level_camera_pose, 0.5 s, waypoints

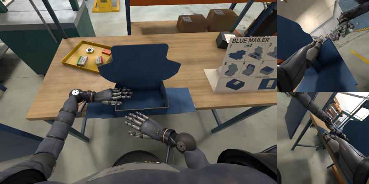R 13 601 156, -32 93 19, -79 -37 48, 28, tips 56 104 74, 26 141 100, 4 153 102, -18 145 98, -40 123 85. L -100 594 303, 67 74 -4, -74 67 -10, 29, tips 54 -105 74, 26 -143 97, 4 -153 102, -18 -145 97, -39 -121 87. Base. Head -5 57. Camera 1429, 0 84 55, 100 0 0
R503650289468593519421463548028t500500500i500500500m500500500r500500500l500500500 L475649326567574496426567490029t500500500i500500500m500500500r500500500l500500500 B500500500 E500500

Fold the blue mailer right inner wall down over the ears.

R520650285469593518419464547029i500502498l499500499 L475652326567574494426566488032t503503504l499499496
